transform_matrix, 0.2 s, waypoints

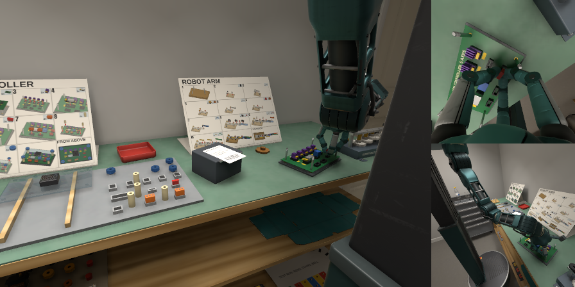R 345 -437 43, 12 -9 -99, -98 -19 -10, 1, tips 0 -13 152, 6 3 149, -5 3 149. Base. Camera -167 290 365, 83 -43 -36, -45 -89 3
matrix: 0.179 -0.977 0.116 0.345 -0.978 -0.190 -0.089 -0.437 0.109 -0.097 -0.989 0.043; gripper: 0.001; thumb: 0.000 -0.013 0.152; index: 0.006 0.003 0.149; middle: -0.005 0.003 0.149
base: 0.000 0.000 0.000

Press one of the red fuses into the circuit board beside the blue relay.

matrix: 0.179 -0.978 0.111 0.345 -0.978 -0.189 -0.089 -0.437 0.108 -0.092 -0.990 0.043; gripper: 0.016; thumb: 0.000 0.012 0.137; index: -0.016 -0.010 0.131; middle: 0.017 -0.010 0.130
